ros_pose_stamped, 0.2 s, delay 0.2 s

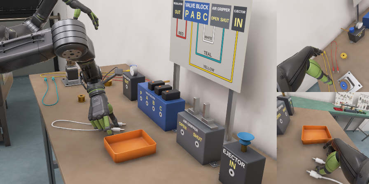R 459 -226 13, 40 -15 -90, -36 -93 0, 47, tips 14 4 122, 15 89 123, 6 43 74, -10 40 66, -21 39 59. L 430 375 286, 0 0 -100, -100 0 0, 96, tips 15 12 123, 21 -106 124, 4 -106 125, -13 -107 122, -28 -104 102. Base. Camera 302 -1130 508, 24 90 -36, 97 -26 0
right_pose: {position: {x: 0.4594, y: -0.2257, z: 0.0134}, orientation: {x: 0.960, y: -0.177, z: 0.215, w: 0.039}}
right_gripper: {position: 0.0468}
right_thumb: {thumb_x: 0.0140, thumb_y: 0.0045, thumb_z: 0.1222}
right_index: {index_x: 0.0147, index_y: 0.0892, index_z: 0.1235}
right_middle: {middle_x: 0.0059, middle_y: 0.0433, middle_z: 0.0743}
right_ring: {ring_x: -0.0102, ring_y: 0.0402, ring_z: 0.0659}
right_little: {little_x: -0.0210, little_y: 0.0391, little_z: 0.0593}
left_pose: {position: {x: 0.4297, y: 0.3754, z: 0.2859}, orientation: {x: 0.707, y: -0.707, z: 0.000, w: 0.002}}
left_gripper: {position: 0.0960}
left_thumb: {thumb_x: 0.0150, thumb_y: 0.0120, thumb_z: 0.1231}
left_index: {index_x: 0.0211, index_y: -0.1056, index_z: 0.1242}
left_middle: {middle_x: 0.0040, middle_y: -0.1062, middle_z: 0.1253}
left_ring: {ring_x: -0.0126, ring_y: -0.1069, ring_z: 0.1215}
left_little: {little_x: -0.0282, little_y: -0.1044, little_z: 0.1022}
base: {forward: 0.0000, left: 0.0000, turn_left: 0.000}

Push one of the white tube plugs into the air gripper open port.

right_pose: {position: {x: 0.4584, y: -0.2259, z: 0.0086}, orientation: {x: 0.960, y: -0.177, z: 0.214, w: 0.041}}
right_gripper: {position: 0.0455}
right_thumb: {thumb_x: 0.0116, thumb_y: 0.0057, thumb_z: 0.1221}
right_index: {index_x: 0.0144, index_y: 0.0887, index_z: 0.1232}
right_middle: {middle_x: 0.0058, middle_y: 0.0434, middle_z: 0.0743}
right_ring: {ring_x: -0.0102, ring_y: 0.0402, ring_z: 0.0662}
right_little: {little_x: -0.0206, little_y: 0.0391, little_z: 0.0595}
left_pose: {position: {x: 0.4297, y: 0.3753, z: 0.2860}, orientation: {x: 0.707, y: -0.707, z: 0.000, w: 0.001}}
